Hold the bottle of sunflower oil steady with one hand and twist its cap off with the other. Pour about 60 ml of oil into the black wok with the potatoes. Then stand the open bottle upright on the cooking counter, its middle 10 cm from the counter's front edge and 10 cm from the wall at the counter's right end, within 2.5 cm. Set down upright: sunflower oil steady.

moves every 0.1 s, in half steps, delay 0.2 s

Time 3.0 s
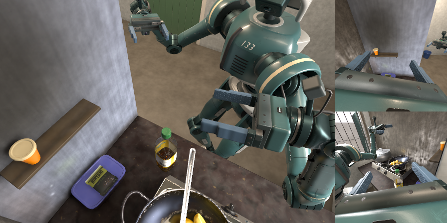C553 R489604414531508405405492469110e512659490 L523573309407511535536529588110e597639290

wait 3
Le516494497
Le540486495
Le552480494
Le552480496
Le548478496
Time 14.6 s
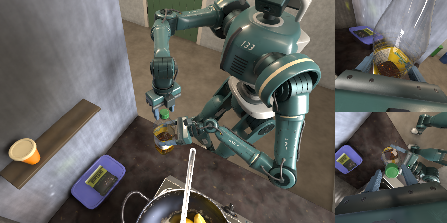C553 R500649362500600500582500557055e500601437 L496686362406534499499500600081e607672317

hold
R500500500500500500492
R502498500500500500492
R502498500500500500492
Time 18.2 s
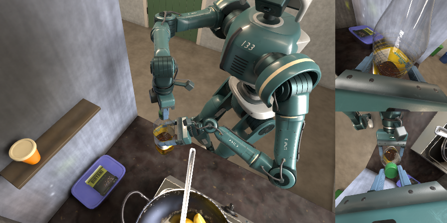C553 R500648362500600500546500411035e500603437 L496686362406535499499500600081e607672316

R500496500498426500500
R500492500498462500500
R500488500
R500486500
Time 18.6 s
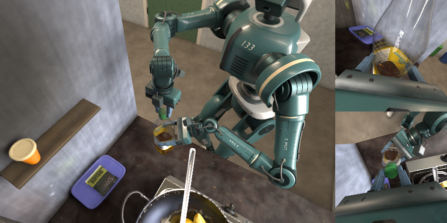C553 R500647362500600500590500456035e500603437 L496686362406534500499500600081e607672316

R502490500
hold
hold
hold
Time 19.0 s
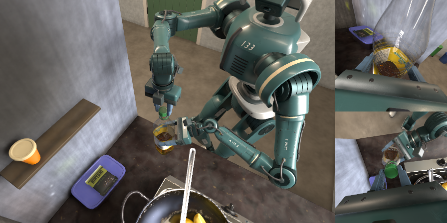C553 R500645362500600500591500459035e501601437 L496686362406534499499500600081e607672316

R496482504
R489466515500502500500
R467476539500508500500
R445496565500516500500 L498496500502500500500
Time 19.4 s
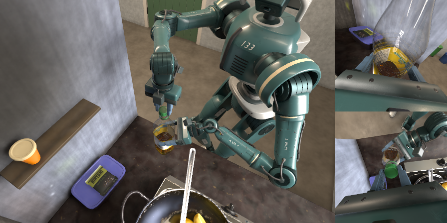C553 R499642363500600500591500458035e500600438 L496686362406534499499500600081e607672317

R432508580500520500500 L488482497506496500500
R432510580502520500500 L473464492512492501500
R443522569502520500500 L457442487520488502500
R458538554500520500500 L446428480526484504500
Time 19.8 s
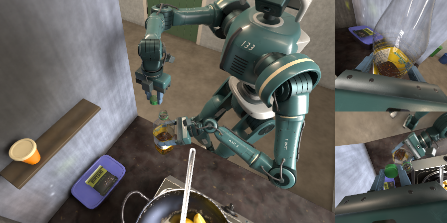C553 R488642376500600499586500448035e495601452 L494684361406534499497497600081e604672317

R475546532500518500500 L450420474530482504500e447506512
R489548513502516500500 L461418465533484505500e456500508
R502546502502512500500 L480420453535486507500
R506546498500510502500 L497424442535488509500
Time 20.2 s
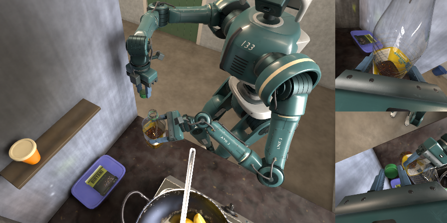C553 R480650386500600500578500437035e493606460 L484669357406533495486476596081e593673318

R508552495500510502500 L511424433535490509500
R513560493500512500500 L522426428535492509500
R519574488500512500500 L526430428535492509500e539466459
R525584486498514500500 L528436429535492509500e543468466
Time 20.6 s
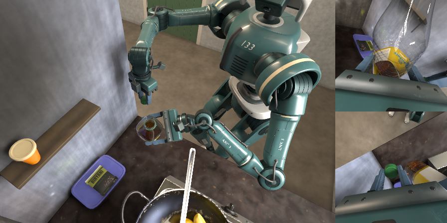C553 R481661386500600501572500431035e493611460 L484652344404529495481451585081e596667310

R531594483498514500500 L529444433535492509500e548470472
R535598481500512500500 L529452435535492511500e551474482
R537600481500512500500 L529462441535494511500e553482492
R535600481500512500500 L530474447535494511500e554490502
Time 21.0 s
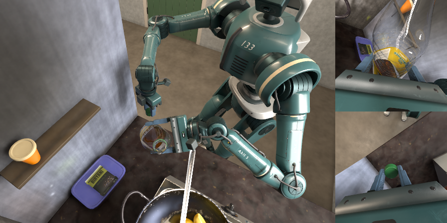C553 R487680383500600500565500424035e494622457 L490639329403523498481429568081e607660304

R533600481500510500500 L532486453535494511500e557500513
R531598483 L535496457535494511500e558508523
R527590486 L535504461535496511500e557510532
R523580488e525548482 L535510465535496513500
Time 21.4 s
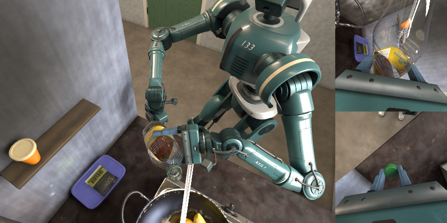C553 R494701379500600501559500419035e498633451 L497635317401516499486413546081e619659306

R513562493 L533512467535496511500
R506546498 L530512471533496509500
R502532498 L520506480525498510500
R502526500500502500500 L511502489521498508500
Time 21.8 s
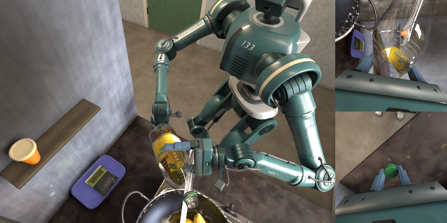C553 R498717377500600500559500419035e503641448 L505637310400508499492403522081e631659312

R500514502 L504500496514498505500
R500510502500500500525 L500498500512500503500
L498498500510500503500
L500498500508500503500
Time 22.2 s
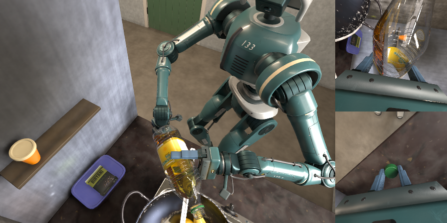C553 R499720376500600500559500419036e503642448 L507638308400503499497400509081e633660314

hold
hold
L498498500502500500500
R498496502
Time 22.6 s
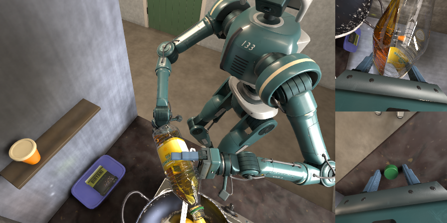C553 R499721376500600500559500419060e504643447 L507638308400501499499400504081e633661314

R498478502
R498456504
R492442529498500504500
R485438557497500510500
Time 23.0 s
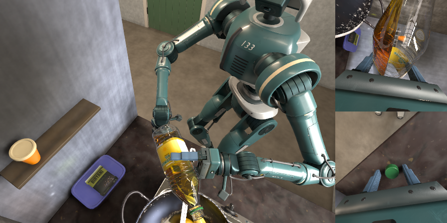C553 R498719377500600500559500419060e502640449 L507638308400501499499400503081e633661314

R477448582497500514500
R476458596497500516500
R474464602495500518500
R474466604495500518500
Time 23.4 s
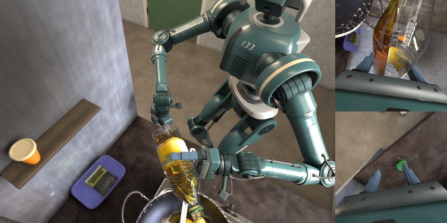C553 R495707390492600498559503419060e495633467 L507638308400501499499400503081e633661314

R472466605497500516500
R472464603497500516500
R474464602497500516500
R474466604497500516500
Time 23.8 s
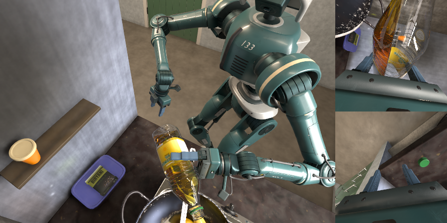C553 R489699412479598494558508419060e495626491 L507638308400501499499400503081e633661314

R474466604497500518500
R474466600497500516500
R479470590497500514500
R482474576499500512500
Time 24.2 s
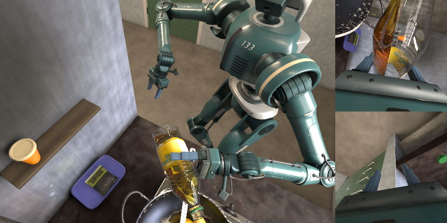C553 R484691434467594491557512419060e505619514 L507638308400501499499400503081e633661314

R486480555499502510500
R489486537498502506500
R494494521500500504500
hold
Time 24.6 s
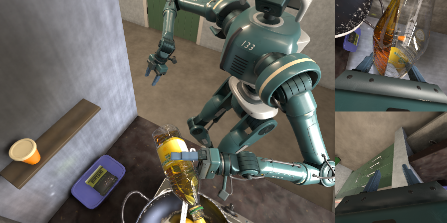C553 R480686450459591490555515418060e514616527 L507638308400501499499400503081e633661314

hold
hold
hold
hold
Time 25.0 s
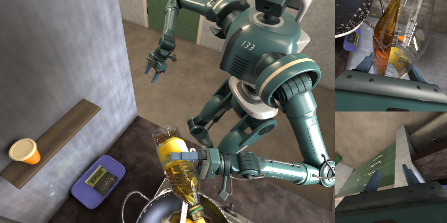C553 R480686450459590490555516418060e515616528 L507638308400501499499400503081e633661314

hold
hold
hold
hold
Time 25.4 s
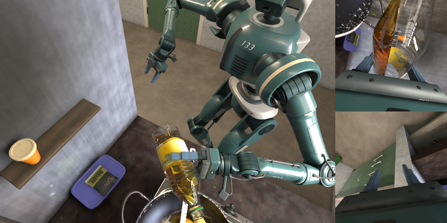C553 R480686450459591490555516418060e515616527 L507638308400501499499400503081e633661314

hold
hold
hold
hold
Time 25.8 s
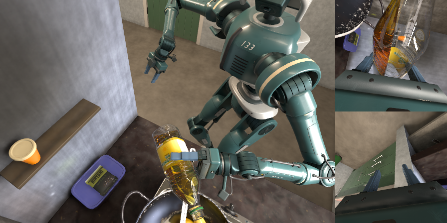C553 R480686450459591490555516418060e515616527 L507638308400501499499400503081e633661314

hold
L500498500502500502500
L500498500504500502500
L500498500504500502500
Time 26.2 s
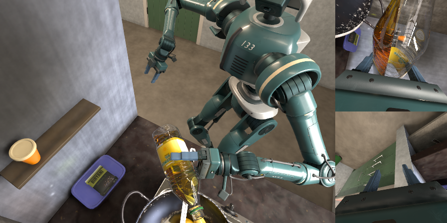C553 R480686450459591490555516418060e515616527 L507638308400501499499400503081e633661314

L502498500504500502500
L502498500504500504500
L500498502506500504500
L500498502506500502500
